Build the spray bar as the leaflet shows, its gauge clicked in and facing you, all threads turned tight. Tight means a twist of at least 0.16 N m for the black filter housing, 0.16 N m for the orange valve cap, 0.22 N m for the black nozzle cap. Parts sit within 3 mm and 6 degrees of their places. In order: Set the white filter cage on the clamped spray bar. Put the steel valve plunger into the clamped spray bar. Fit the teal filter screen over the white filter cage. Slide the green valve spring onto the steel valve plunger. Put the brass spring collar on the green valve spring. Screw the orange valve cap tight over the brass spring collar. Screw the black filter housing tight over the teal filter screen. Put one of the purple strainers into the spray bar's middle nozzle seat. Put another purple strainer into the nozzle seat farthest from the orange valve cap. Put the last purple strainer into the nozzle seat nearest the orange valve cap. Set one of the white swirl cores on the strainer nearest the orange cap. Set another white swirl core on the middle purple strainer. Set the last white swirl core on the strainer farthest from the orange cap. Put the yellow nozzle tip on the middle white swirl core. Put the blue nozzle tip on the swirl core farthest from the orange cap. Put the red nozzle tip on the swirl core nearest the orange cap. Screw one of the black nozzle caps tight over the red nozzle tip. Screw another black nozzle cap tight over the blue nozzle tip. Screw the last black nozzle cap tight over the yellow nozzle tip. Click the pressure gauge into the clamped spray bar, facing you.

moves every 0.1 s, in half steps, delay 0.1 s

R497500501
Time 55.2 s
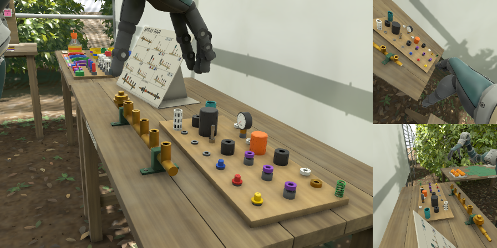C521 R489521360500600501587500549096t515488623i521606624m504606625r487607622l472604602e433531304

R499500502
R500500504
R504500506499498497500
R508502507500496496500
R512502507498496493500
R518504509499496491500e503510503
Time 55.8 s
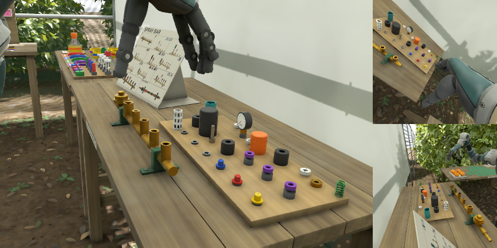C521 R491521361503600500586498551096t515488623i521606624m504606625r487607622l472604602e434531304

R521506512497494490500e509510505
R527508514498492489500e507510505
R530508516497492486500e505510504
R532508516496492483500e505512504
R535508520494490483500e509510505
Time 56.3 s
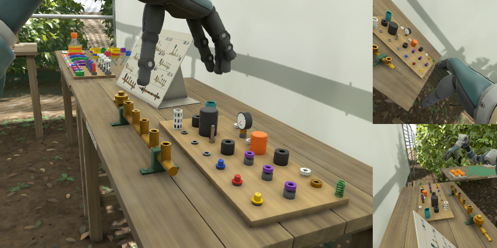C521 R499523364514599498582490556096t515488623i521606624m504606625r487607622l472604602e436533305

R538510523494488481500e507514505
R541510526493486478500e507514505
R541510526492484476500e510516508
R545508529489484472500e512516509
R546508532489482472500e514516509
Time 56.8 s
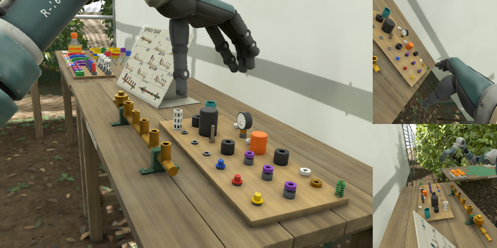C521 R511526370533594494571479567096t515488623i521606624m504606625r487607622l472604602e440536307

R546506536488482470500e514514509
R545506540485480467500e514516509
R543504544484478464500e517516513
R542502548482476463500e519516513
R538500553481476461500e517514513
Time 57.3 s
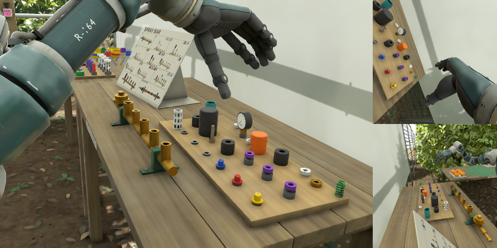C521 R524527381560579491550472582096t515488623i521606624m504606625r487607622l472604602e445538310

R534498558477474457500e517514513
R529496564476472455500e519514513
R524494569477472453500e519514513
R516492572475470452500e519514513
R508490576474468450500e520514516
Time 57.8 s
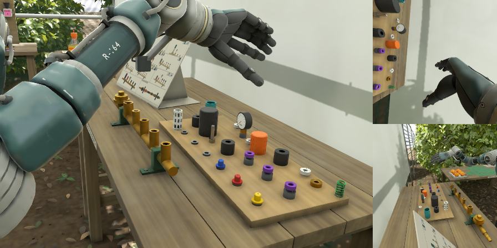C521 R534524400590543497514479597096t515488623i521606624m504606625r487607622l472604602e450540313

R499490583473468447500e522510517
R489492588473466445500e520508516
R477492590472464443500e517508513
R466494592473464441500
R454494594476462440500
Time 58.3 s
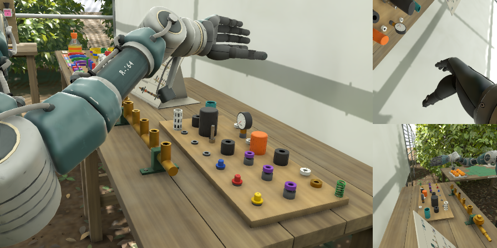C521 R530520421598500518482502598096t515488623i521606624m504606625r487607622l472604602e456542317

R444496594476460440500
R432500590476460438500
R422498584478460432500
R415492579482460427500
R412482576487460420500
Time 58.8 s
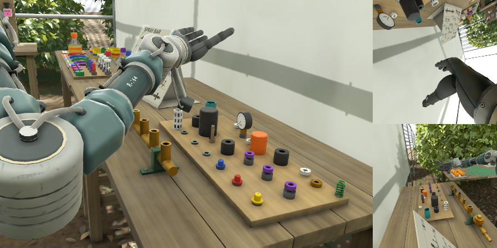C521 R511517444571454553462538584096t515488623i521606624m504606625r487607622l472604602e462542322

R413472572491460416500
R420466566494464414500e539496532
R424468559495466415500e540502541
R428476556495470417500e542500543
R428484554495470417500e543492544
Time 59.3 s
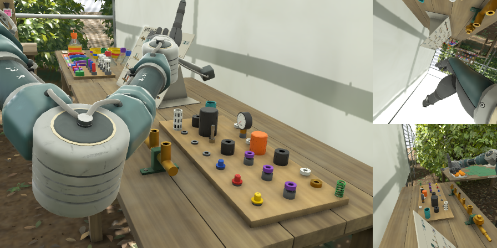C521 R488509461504427568479566572096t515488623i521606624m504606625r487607622l472604602e472542332

R429498553493472416500
R435512548488472417500
R443526545486474418500
R450538541481474418500
R458550538479476420500e536458546
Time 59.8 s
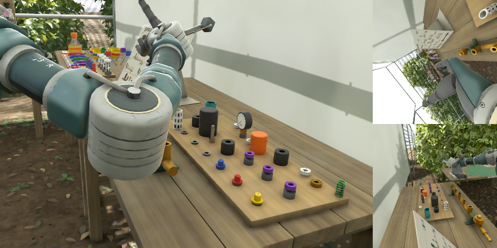C521 R470515473440455566516575564096t515488623i521606624m504606625r487607622l472604602e483536345

R471556532478476421500e533450542
R483560523476478423500e528450538
R496564516475478424500e525448537
R508562507472480426500e520446531
R521558501472482427500e516448532
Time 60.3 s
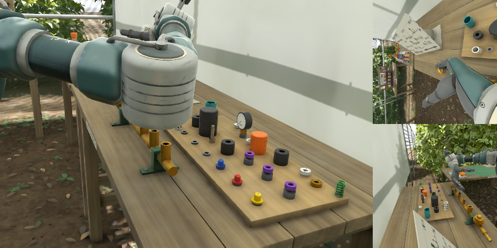C521 R466533478418520554553563557096t515488623i521606624m504606625r487607622l472604602e490523356

R533552497473484430500e513444528
R543546493471484434500e510444525
R551538489470486438500e507444526
R555526484471490440500e504446525
R558516483473492445500e501452520
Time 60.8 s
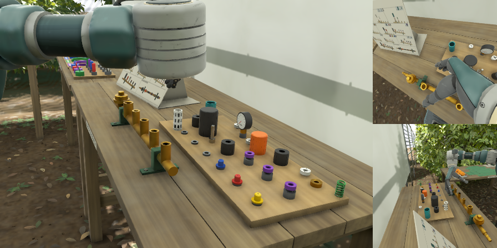C521 R479546476441574533576538553096t515488623i521606624m504606625r487607622l472604602e492509363

R561506480474494450500e499456519
R559500479475494452500e498460516
R556494480478496456500e496460511
R552490481481498461500e495462513
R547486481481498465500e495466509
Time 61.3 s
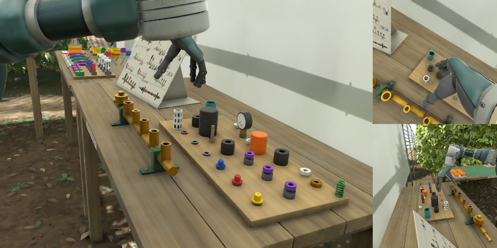C521 R496547470476596514585514551096t515488623i521606624m504606625r487607622l472604602e492498367

R541484481483500470500e495472509
R536484484486500475500e495476507
R528484487489500479500
R521488491489500483500
R513490494492500488500
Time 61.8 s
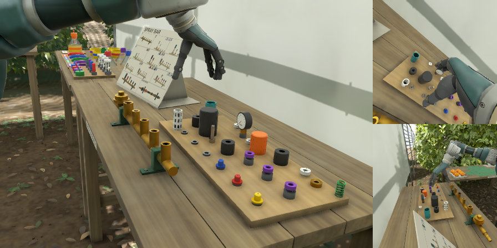C521 R507544465497600502587502550096t515488623i521606624m504606625r487607622l472604602e491492368

R508494496496500492500
hold
hold
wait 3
R496498500
R493498502
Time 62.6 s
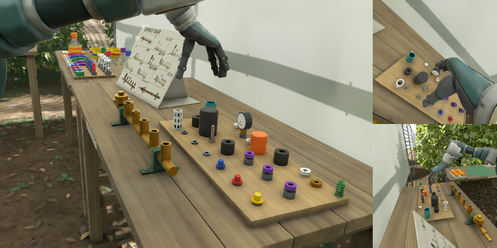C521 R508543465500600500587500550096t515488623i521606624m504606625r487607622l472604602e490491368

hold
hold
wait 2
Ri498500500m500487500r500495501
Ri496500500m500461491r500472499l501485506
Ri495500500m501444468r501440477l505454502
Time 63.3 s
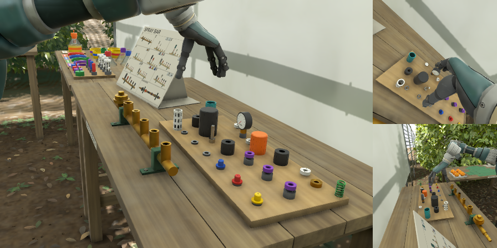C521 R508543465500600500587500550096t515488623i520606624m504597625r487603622l472604603e490491368

Rm502456454r502443452l507438477
Ri498500500m502479462r505469449l506455454
Rm501495481r502494470l504484459
Rr500500493
Rm500500498r500500498l501500496
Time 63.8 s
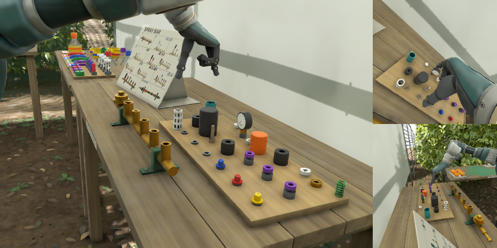C521 R508543465500600500587500550072t515488623i515605624m506543576r490540568l478538563e490491368

R493500506t500504501i500496501r500500498l501500498
R483504517500496500500t500510502i500490502
R469516531500492500500t500512501i500488501
R456534543500490500500t500513500i500487500
R451552550500490500500t500510500i500489500
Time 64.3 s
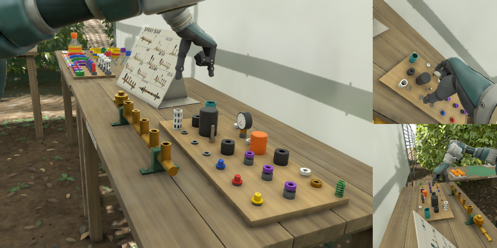C521 R504545469500600500585500553054t515499625i515593626m506544574r490540567l479539560e491492374

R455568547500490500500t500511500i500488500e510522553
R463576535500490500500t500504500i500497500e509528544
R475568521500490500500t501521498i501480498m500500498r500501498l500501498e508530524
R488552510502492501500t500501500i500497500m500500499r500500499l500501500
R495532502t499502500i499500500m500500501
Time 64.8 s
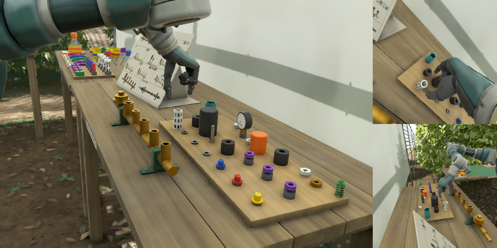C521 R495562478500600500580500560025t516518624i516573625m506544573r490540565l479539559e494498383

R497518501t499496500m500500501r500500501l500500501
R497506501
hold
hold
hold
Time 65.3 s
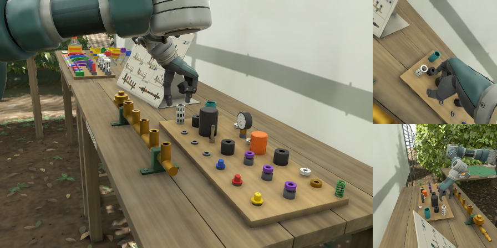C521 R495566478499600501579500561030t515515624i515578625m506544574r490540566l479539560e494500383

hold
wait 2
R499504521498496499500t500501500i500499500
R502510539498494499500t501512499i501488499m500500499r500500499l500500499
R505516555500494500500t500502500i500498500m500500501r499500500
R506518553501494498500t501513498i501488498m500500499r500500499
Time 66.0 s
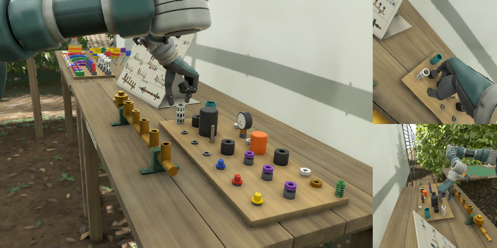C521 R496568485499600500577501563021t515522624i515571625m506543574r490540566l479539559e494501389

R504512542t500496500i500504500m500500501r500500501
R501506526500498500500t500496501l500500501
hold
hold
Rt500499500
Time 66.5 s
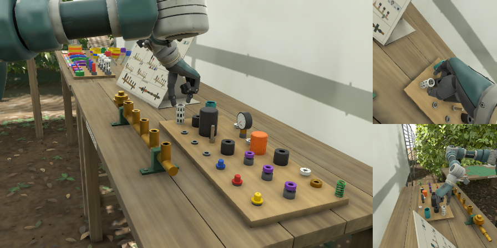C521 R496570491499600500576501565026t515518625i515575625m506543575r490540567l478539560e494503394

R497498501
Rr500500499
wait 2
R498508499t500505500i500496500
R498516499
R498522499t500505500i500496500
R497520501t500504500i500496500
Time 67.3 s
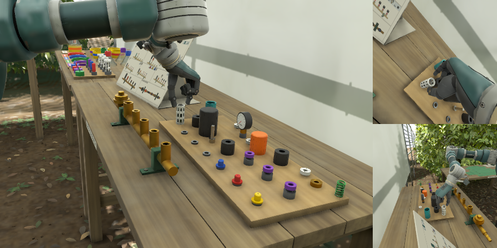C521 R497572491499600500576501565020t515522624i515572625m506543575r490540566l478539560e494504394

R496516500t500504500
R496510500t500504500i500496500
R497504501t500505500i500496500
R497498501t500505500
R497486501t500505500i500496500
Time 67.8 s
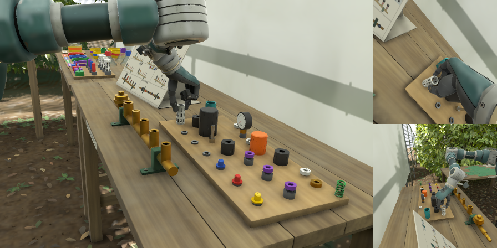C521 R497575491499600500576500565012t515528625i516567625m506543575r490540566l478539560e494505395

R493470502501498498500t500502499i500498499m500500499l501500499
R481452506t500506498i500493498m500500497r500500498l501500498
R464438512t500508498i501492498r500500497l501500497
R439430520t500508498m500500497r500500497
R417434527500498500500m500500497r500500497l500500497e484452537
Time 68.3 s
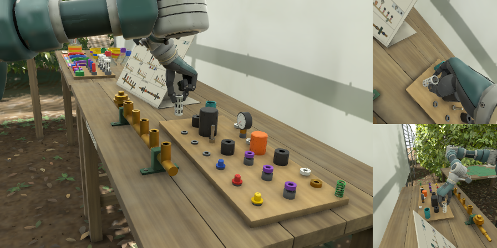C521 R492564492500600501575500566010t515530624i515566625m506544572r490540563l479539558e493499397

R403442530i501492498m500500497r500500497e482458549
R398450534m500500497r500500497l500500498e479464556
R395462536m500500497r500500497l501501498e476470564
R395470536500498500500
R398478532m500500497r500501498l500501498
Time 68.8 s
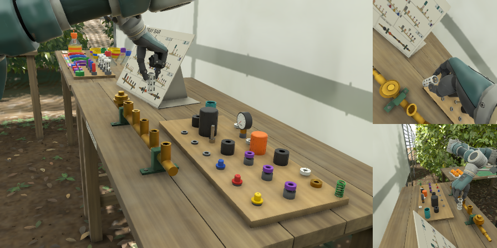C521 R467551500500600501575500566010t515530624i516566625m506544567r490540559l479540554e486489412

R406488529
R425504523500498500500m500500497r499501498l500500498
R449516517
R474520507
R490516503m500501499r500502499l500501499
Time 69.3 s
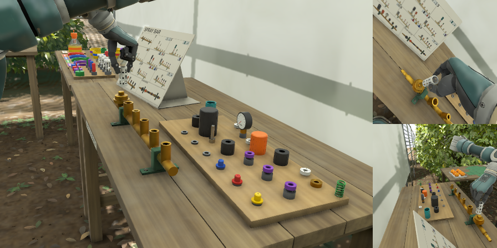C521 R447552506500600501574500567010t515530624i516566625m506544563r490541557l479541551e480488424

hold
R498502499
hold
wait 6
R496502499
R494504498499500497500
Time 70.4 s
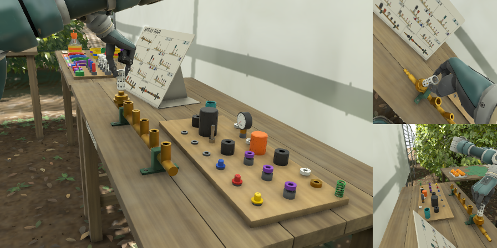C521 R447553506500600501574500567010t515530624i516566625m506545563r490543556l478542551e481488424

R494506498
R494504500
R496506499501500498500
R498510499
R498510499
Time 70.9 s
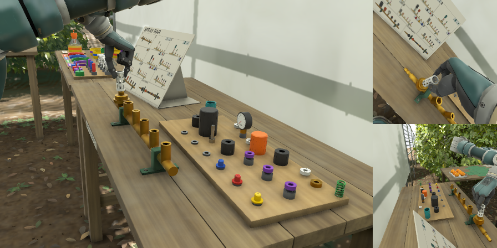C521 R447554505501600501574499568010t515530624i516566625m506545563r490543556l478542551e480489425

R497510501
R497510501
R498510499
R498510499
R498510499
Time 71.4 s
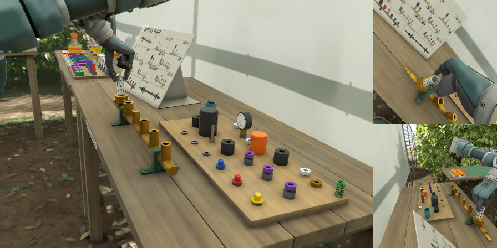C521 R447557505501600501574499567010t515530624i516566625m506545563r490543556l478542551e480490426

R497510501
R496510499
R496498499
hold
R497498501
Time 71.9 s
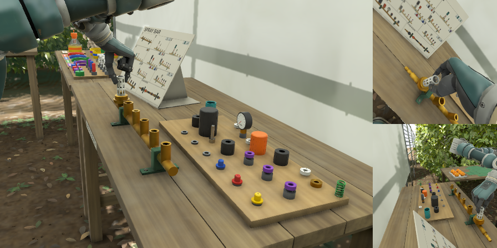C521 R447558505501600501574498567010t515530624i515566625m506545563r490543556l478542551e480491426

hold
hold
Rt502507498
Rt501504499i500495499
R496498499t500501500i500499500
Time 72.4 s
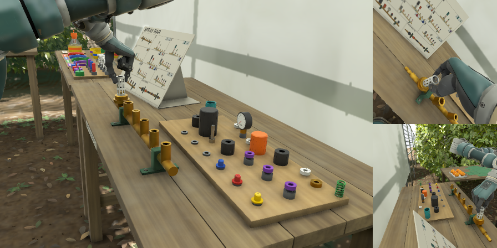C521 R447558505501600501574499567010t515530624i515566625m506545563r490543556l478542551e480491426

R496496499t499499500i500501500
Rt499499500i500502500
Rt499498500i500502500
R498498499t500497500i500503500
R499488502t500494500i500504500m500499504r500498502l500499501
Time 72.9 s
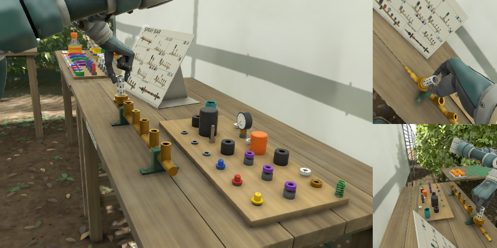C521 R447558505501600501574499567014t514528624i515569625m506545563r490543556l478542551e480490426

R497470501t500494500m500499506r500498506l500498505
R509456493500502500500m500500506r500500505l500499504
R531454473500506500500t501498500m500500506r500499503l501498504
R557460457500510500500m500500505r500500502l501499504
R574476444500512500500m500500504r500500502l501499504
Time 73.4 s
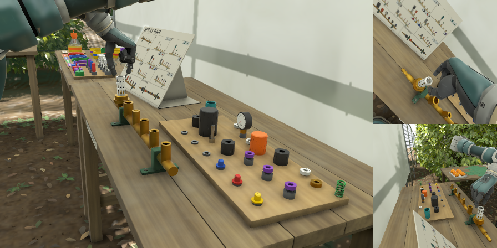C521 R451549502501600501576498565021t515522624i515572625m506544571r490541561l478539556e483486418

R583488437500510500500r500500502
R586498436499510502500r500500502
R585500438497510501500r500500502
R585504438498510499500r500500502
R583508437500510500500
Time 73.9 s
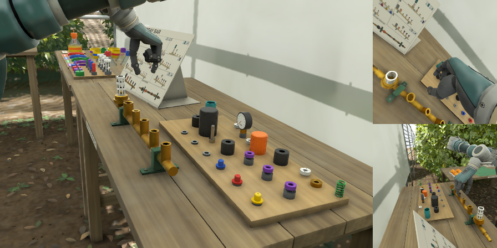C521 R476547485501600500582499557022t515521624i515573625m507544574r490541565l479539559e490488395

R583512437500510500500
R583514439500512500500
R584516440498512499500
R583520439500510500500
R583522439500510500500
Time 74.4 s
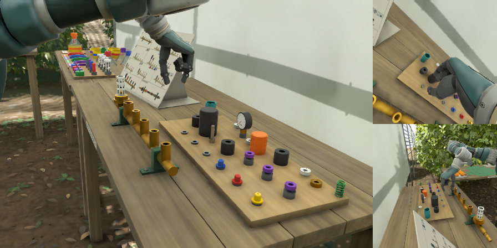C521 R499551469500600500587500549022t515521624i515573625m507544574r490541566l479539559e492494375

R580530440500510500500e495522440
R579538444500512500500
R565544452500512500500
R545546466498510499500
R524540481499508497500
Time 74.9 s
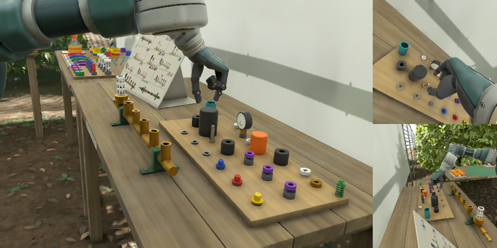C521 R517560457499600500591500541022t515521624i515573625m507544574r490541566l479539559e491500363

R508528495501506498500
R498516499
hold
R497500501
hold
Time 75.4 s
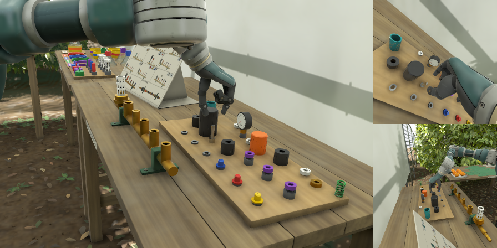C521 R520565455500600500592500538022t515521624i515573625m507544574r490541566l479539559e492502363

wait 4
R496512500t500505500i500495500
R496528500
R496540500t500505500i500495500
R497540501t500504500i500495500
R497536501t500504500i500495500
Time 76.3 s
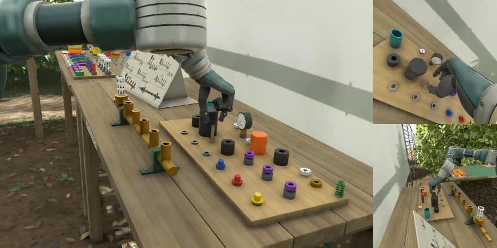C521 R519573455500600500592500538013t515527624i515567625m507544574r490541566l479539559e492506364

R497532501t499504500i500495500
R497522501t499504500i500495500
R498512499t500504500i501495500
Rt500504500i500495500
Rt500505500i500495500
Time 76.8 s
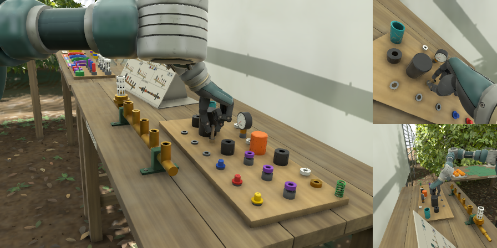C521 R520578455500600500592500538003t515533624i516559626m507544574r490541566l479539559e493508364

Rt500505500i501495500
Rt500505500i501494500
R496488500t501503499i501496499
R493474502t501506498i501493497m500500497r500500497l500501498
R484452509500498500500i501494497l501500497
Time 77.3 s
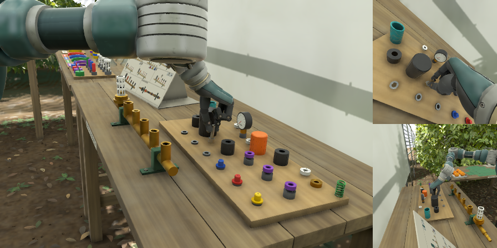C521 R519574455500600500592500538000t515534625i517553626m507544572r490541564l479539558e493507364

R470438517i500497498m500500497r500500497l501500497e497466507
R447432527i500498498m500500497r500500497l500500498
R429438535i500498498m500500497l500501498
R416446543498498499500i500498498m500500497r500501498
R410456546
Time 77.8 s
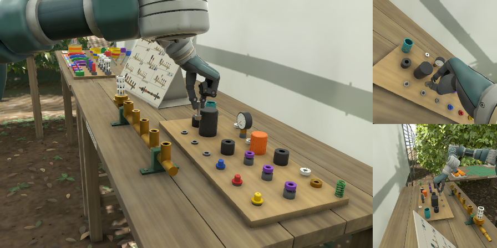C521 R503559463500600500592500540000t515535625i516555626m507544567r490541560l479540555e492499370

R406464546r499501498l500501499
R404472545500498500500
R403478547
R405484550e495476581
R403490549e491478586
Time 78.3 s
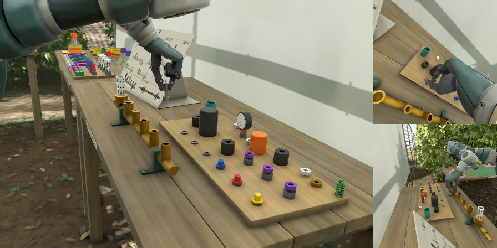C521 R481554473500600500591500541000t515536625i516556626m507544567r490542559l478541554e492492388

R403494549500498500500e485482591
R409504545e482490587
R418510542
R438520530
R458526521500498500500
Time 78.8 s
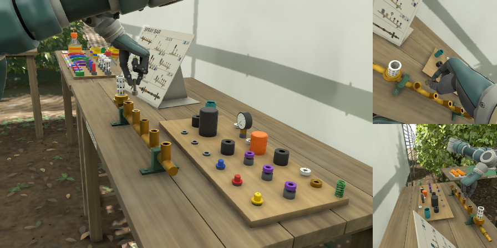C521 R459555484500600500591500541000t515536625i516556626m507544567r490542559l478541554e487489410

R479524509
R492516504
hold
R498502499
hold
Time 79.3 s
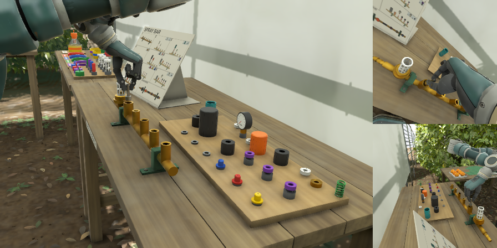C521 R457559485500600500591500542000t515536625i516556626m507544567r490542559l478541554e487491413

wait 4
R496502500503500499500
R494504498504500495500
R494508498505500493500
R496510500
R496512500
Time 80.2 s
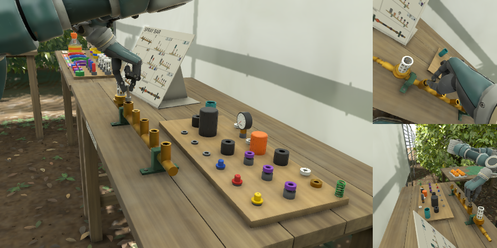C521 R456561485503600503591496542000t515536625i516556626m507544567r490542559l478541554e487492414

R497512501
R497512501
R497512501
R496510500
R498510499
